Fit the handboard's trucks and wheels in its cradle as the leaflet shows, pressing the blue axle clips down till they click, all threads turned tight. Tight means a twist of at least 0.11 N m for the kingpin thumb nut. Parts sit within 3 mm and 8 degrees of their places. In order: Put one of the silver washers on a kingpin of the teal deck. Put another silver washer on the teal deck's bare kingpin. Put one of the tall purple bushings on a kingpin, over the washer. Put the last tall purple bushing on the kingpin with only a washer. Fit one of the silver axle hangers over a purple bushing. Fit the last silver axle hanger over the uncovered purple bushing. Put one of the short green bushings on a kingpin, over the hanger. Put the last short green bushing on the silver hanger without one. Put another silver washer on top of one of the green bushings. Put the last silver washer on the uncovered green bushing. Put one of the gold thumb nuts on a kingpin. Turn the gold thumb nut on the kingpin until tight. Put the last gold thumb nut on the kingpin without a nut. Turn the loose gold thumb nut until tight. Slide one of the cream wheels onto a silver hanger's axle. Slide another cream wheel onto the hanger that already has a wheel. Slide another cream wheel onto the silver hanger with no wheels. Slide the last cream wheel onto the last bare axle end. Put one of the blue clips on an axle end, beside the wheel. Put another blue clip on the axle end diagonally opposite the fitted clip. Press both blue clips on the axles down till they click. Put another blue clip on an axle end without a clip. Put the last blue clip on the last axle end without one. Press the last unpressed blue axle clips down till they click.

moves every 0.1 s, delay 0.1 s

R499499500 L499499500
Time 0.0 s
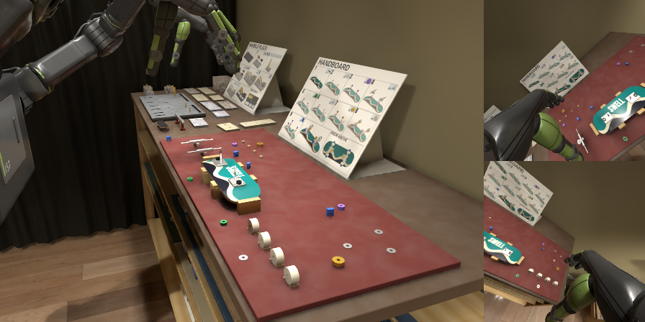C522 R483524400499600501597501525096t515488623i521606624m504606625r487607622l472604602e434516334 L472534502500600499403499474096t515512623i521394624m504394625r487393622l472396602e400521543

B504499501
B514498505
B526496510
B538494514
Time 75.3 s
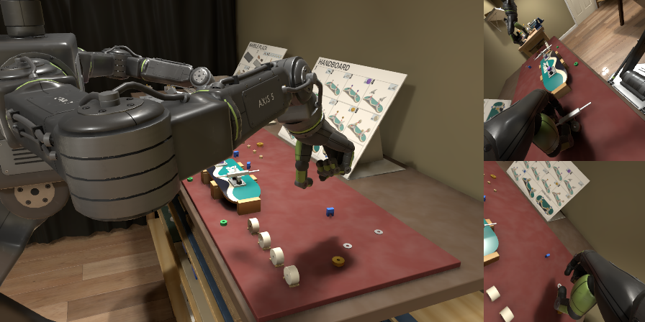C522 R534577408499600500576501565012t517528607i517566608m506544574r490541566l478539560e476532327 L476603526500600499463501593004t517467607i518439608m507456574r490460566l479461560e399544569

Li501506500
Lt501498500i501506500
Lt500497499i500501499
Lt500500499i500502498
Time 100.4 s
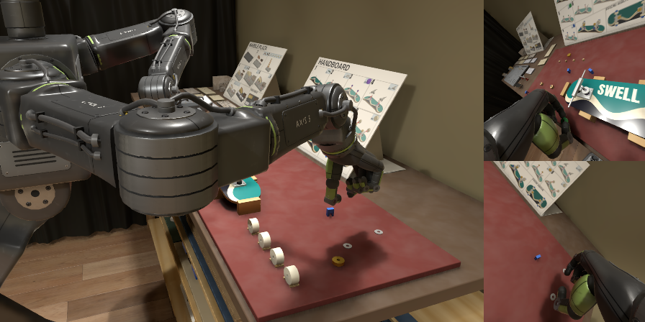C522 R555593413498600500578502562013t518527606i517566608m506544574r490540566l478539559e488537340 L468585482500600500466500406002t518466606i519442608m506456566r490459558l479459553e454508526

R535524510500502499500 L522487504500532501500
R522519507 L526498505500536500500m500499499r500499499
R510514504 L526502505500536499500
R502507501 L523503504500533499500
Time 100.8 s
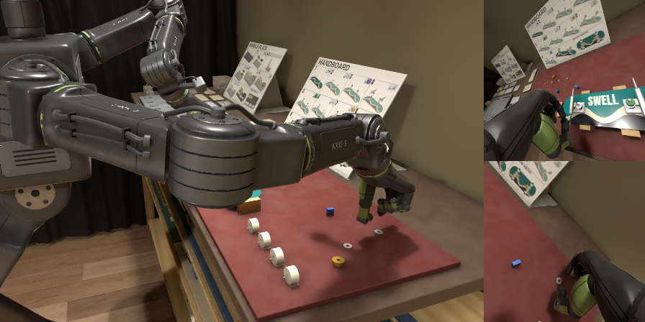C522 R565601415497600500579502561013t518527606i517566608m506544574r490540566l478539559e494541348 L478582483499600500430499429002t518466606i519442608m506456565r490458558l479459552e447507536

L519503503500528499500
L513506503499519499500
L506509502499510500500
L502507501
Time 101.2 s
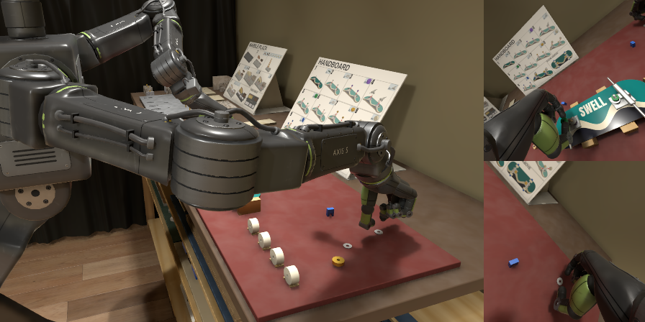C522 R566603415498600500579501561013t518527606i517566608m506544574r490540566l478539559e494542348 L485585485499600500409499459002t518466606i519442608m506455564r490458558l479459552e442510543

L500502500500501499500
hold
hold
R499498501
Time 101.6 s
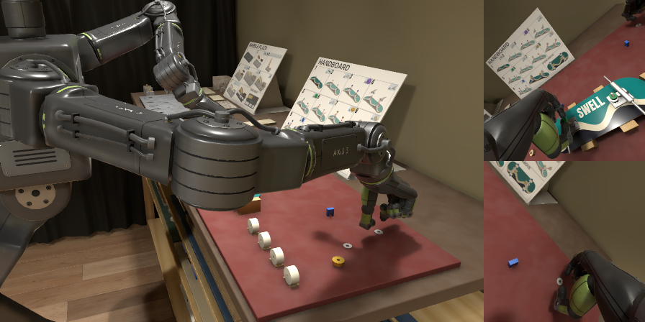C522 R566603415498600500579501561013t518527606i517566608m506544574r490540566l478539559e494542348 L486586485500600500408500460002t518466606i519442608m506455564r490458558l479459552e442510543

hold
hold
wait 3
L500502502
L502505504
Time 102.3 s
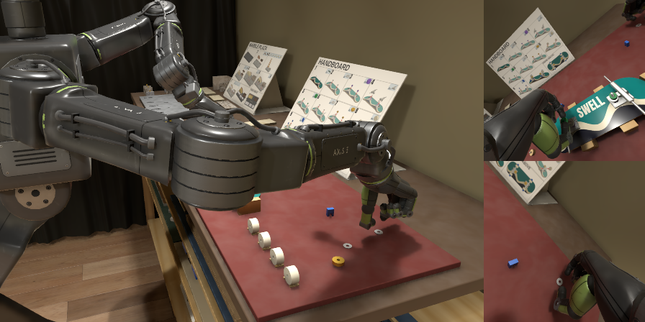C522 R566603416498600500579501561013t518527606i517566608m506544574r490540566l478539559e494542348 L486586485500600500408500460002t518466606i519442608m506455564r490458558l479459552e442511543

L502506504
L501505504
L499503502
L498502500
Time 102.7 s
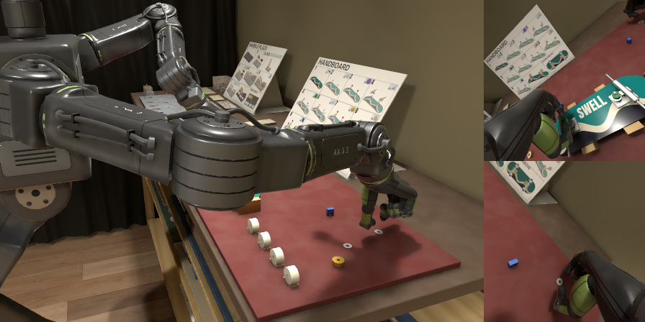C522 R566603416498600500579501561013t518527606i517566608m506544574r490540566l478539559e494542348 L487589486500600500408500460002t518466606i519442608m506455564r490458558l479459552e442513544

hold
L499500500
hold
hold
R501504502 L499503500
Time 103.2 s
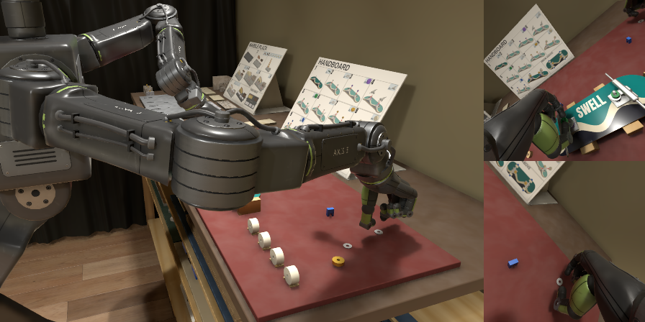C522 R566603416498600500579501561013t518527606i517566608m506544574r490540566l478539559e494542348 L487589486500600500408500460002t518466606i519442608m506455564r490458558l479459552e443513544

R503510503 L499508500
R502513503 L499509501
R500512501t500505500i501494499 L499506501t500498499
R499507501 Lt500499500i500501500
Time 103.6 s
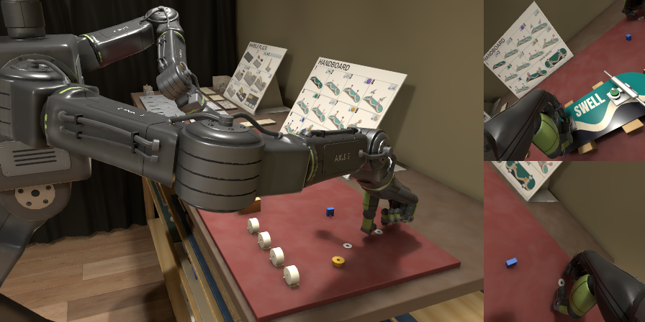C522 R567607416498600500579502561012t518527606i517566608m506544574r490540566l478539559e495544350 L487592486499600500408500460002t518466606i519442608m506455564r490458558l479459552e444515544

L498500500t500501500i500499500
R498500500t500502500i500495500 Lt500503500i500497500
Rt500502500 Lt500505500i500495500
Rt500502500i500495500 Lt500506501i499493499m500501504r500502503l500501502
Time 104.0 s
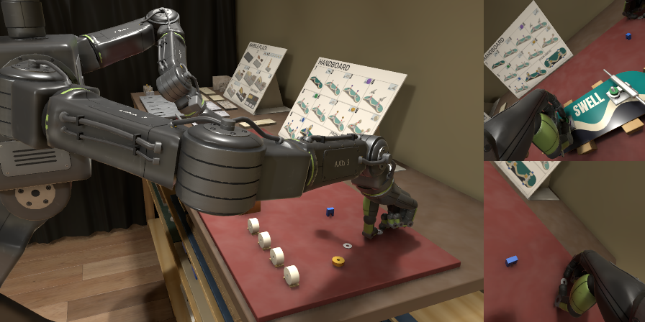C522 R567608417498600500579501561004t518532607i518560608m506544574r490540566l478539559e495544350 L487593486500600500408500460005t518468606i519440608m506455564r490458558l479459552e444515544

Rt500503500i501495500 Lt500502500i499495500m500501507r500503504l501502503
Rt500500499i500499499 Li499498500m500501507r500501506l500501505
Rt500503498i500497498m500500498r500500498l501500499 Lm500500505r500500504
Rm500500497r500500497l501500497 Lm500500503r500499503l500500503
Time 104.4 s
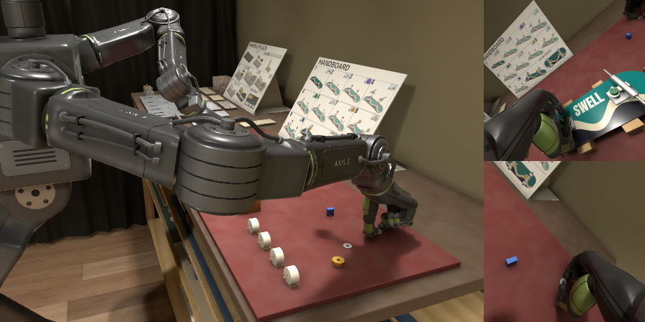C522 R567608417498600500579501561003t518533607i518558608m506544574r490540566l478539559e495544350 L487593486500600500408500460011t518472607i517435608m506457571r490460563l478461557e444516544

Rt501504498i501496499m500500497 Lr500500502
Rm500500497r500500497l501500497 Lr500500502l501500501
Rt500504498m500500497r500500497 Lm500500501l501500501
Rm500500497l500500498
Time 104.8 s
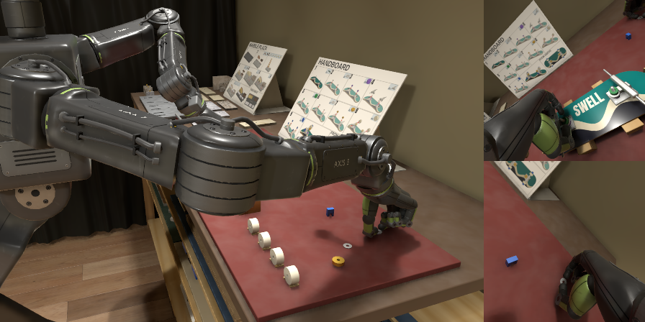C522 R567608416499600500580501561003t518533606i519558608m506544570r490540562l479539556e495544350 L487593486500600500408500460010t518471606i517435608m506457573r490460566l479461559e444516544

Rm500500497r500500497l500501498 Ll500500501
hold
Rm500500497r499501498l500501498
hold
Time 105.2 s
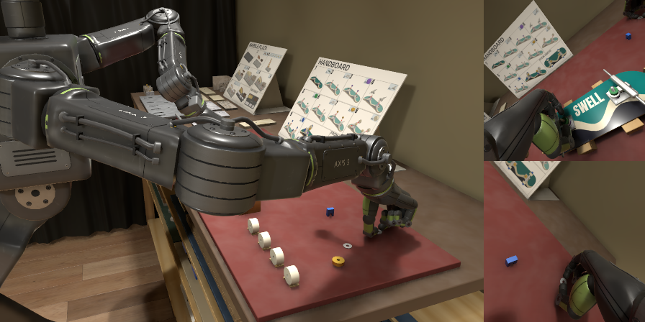C522 R567608416499600500580501561003t518533607i519559608m506544566r490541558l479540553e495544350 L487593486500600500408500460010t518471606i517435608m506457574r490460566l479461560e444515544

hold
Rm500501499r500502499l500501499
hold
hold
